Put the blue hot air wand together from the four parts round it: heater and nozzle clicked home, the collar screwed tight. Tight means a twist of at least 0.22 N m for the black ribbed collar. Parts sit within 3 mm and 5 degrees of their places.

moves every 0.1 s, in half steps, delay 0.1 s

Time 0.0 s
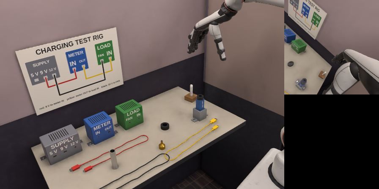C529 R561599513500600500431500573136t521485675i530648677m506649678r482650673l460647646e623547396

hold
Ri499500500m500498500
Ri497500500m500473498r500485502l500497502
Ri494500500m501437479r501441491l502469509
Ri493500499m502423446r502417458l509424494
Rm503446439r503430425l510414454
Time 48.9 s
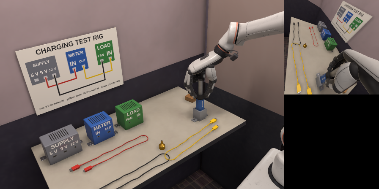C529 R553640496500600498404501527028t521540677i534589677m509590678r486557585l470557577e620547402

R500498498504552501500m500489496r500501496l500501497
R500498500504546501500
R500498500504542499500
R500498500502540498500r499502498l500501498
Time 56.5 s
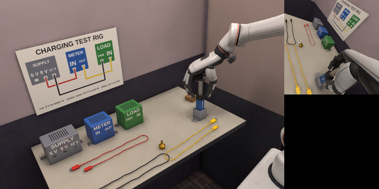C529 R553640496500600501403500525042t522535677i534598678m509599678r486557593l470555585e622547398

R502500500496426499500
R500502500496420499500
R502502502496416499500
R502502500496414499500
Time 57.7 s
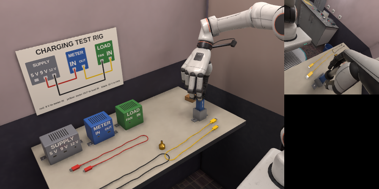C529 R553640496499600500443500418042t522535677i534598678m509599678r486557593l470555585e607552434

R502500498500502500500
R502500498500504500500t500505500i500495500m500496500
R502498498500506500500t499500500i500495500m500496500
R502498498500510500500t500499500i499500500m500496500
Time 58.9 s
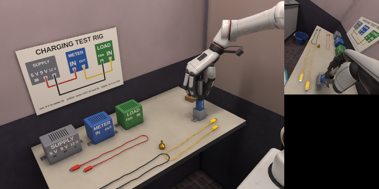C529 R553641496501600499400501494028t520541676i534591678m509590677r486557588l470556580e617547411

R500496498504572501500i498490497r500501496
R500498498504566501500r499501496l500501497
R500498498504560501500r499501496l500501497
R500496498504552501500
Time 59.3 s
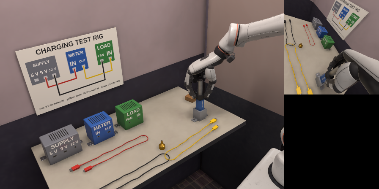C529 R553641496501600498410501543028t520541676i534591678m509590678r486558583l470558576e623547396

R500498498504546501500r500501497l500501497
R498498500504544501500
R498498500504540501500
R500498500502538498500r499502499l500501499
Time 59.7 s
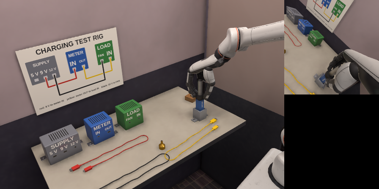C529 R553641496500600499426500567028t520541676i534591678m509590678r486559581l469559573e627549391

R500498500502536498500
R498498500502534500500
R498498500502534500500
R500498502502536498500
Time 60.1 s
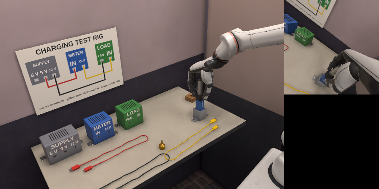C529 R553641496499600499447500585028t520541676i534591678m509590678r485560580l469560572e631549388

R500498502500538498500
R500498502500542498500
R500498502502546498500t505520495m499491496r500501499
R500498502502556498500
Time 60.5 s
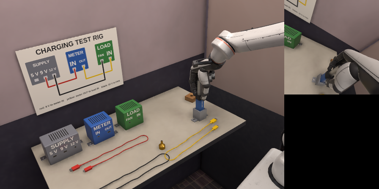C529 R553641496499600499479501598028t521541676i534591678m509590678r485560580l469560572e633549392

R500498502500568498500
R499498504500582498500
R499498504500592498500
R499498504501598496500
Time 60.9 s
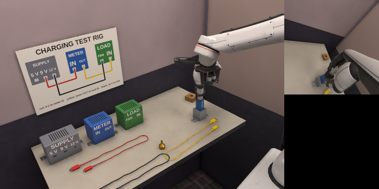C529 R553641496498600499529501596028t522541677i534591678m508589677r486561579l469560572e628548399

R499498504501600496500
R499498504498602498500
R499498504498602498500
R501498504498602498500
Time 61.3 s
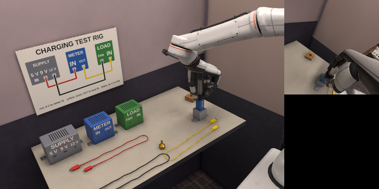C529 R553641496499600501591501541028t521541677i534591678m508589677r486561579l469560572e605548417

R502498502498602498500
R502498502498604498500
R502498502498602500500
R504500501498604500500
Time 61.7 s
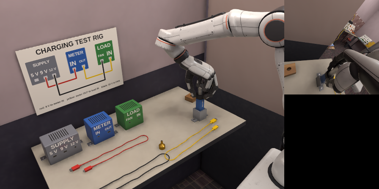C529 R553641496500600501597500475028t521541677i534591678m508589677r486561579l469560572e595553428

R504500501498602502500
R504500501498600502500
R504498499500598502500
R504498499500592502500
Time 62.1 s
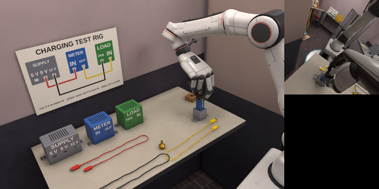C529 R553641496501600501545500411028t521541677i534591678m508589677r486561579l469560572e593558441

R504498499500584502500
R504498499499564504500
R502498498499546504500
R502498498500524502500
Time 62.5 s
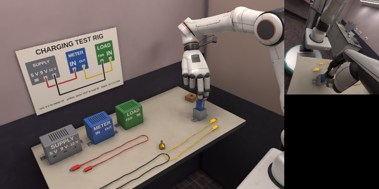C529 R553641496501600500496500400028t522541677i534591678m508589677r486561579l469560572e599556442

hold
Rt502517495m501494497
R502498498502500502500t502514497i499492498m501495498
hold
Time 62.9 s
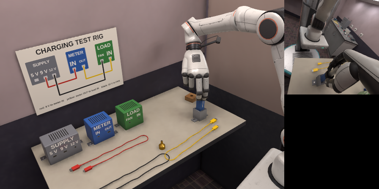C529 R553641496501600500493500400028t522541677i534591678m509589677r486561579l469560572e599556442

hold
Rt501511497i499494498m500496498
R502496498500498500500t500504499i499498499m500498499
R502496498500494500500t500499500i500501500m500501500
R502496498500488500500t500499500i500501500m500501500
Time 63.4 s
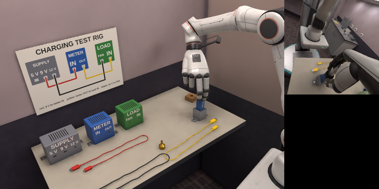C529 R553641496500600500495500400031t522540677i534593678m509591678r486561579l469560572e599556441

R502496500500472500500t500498500i500502500m500502500
R502498500500452500500t500498500i500502500m500502500
R500500500498430500500t500495500i500505500m500505500r500499502l500499502
R500500500498416498500t500496500m500506500l500500504
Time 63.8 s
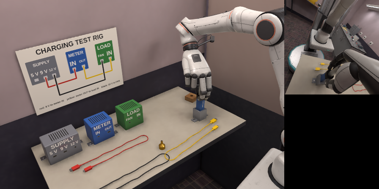C529 R553640496499600500529501404037t522537677i534596678m509594678r486561580l469559573e595557442

R500500498500406498500t500498500r500497508l500498505
R500500498500400498500m500502500r500498506l502497508
R500498500501396496500
R500498500501398496500i500499500m500499500r500500503l500500504
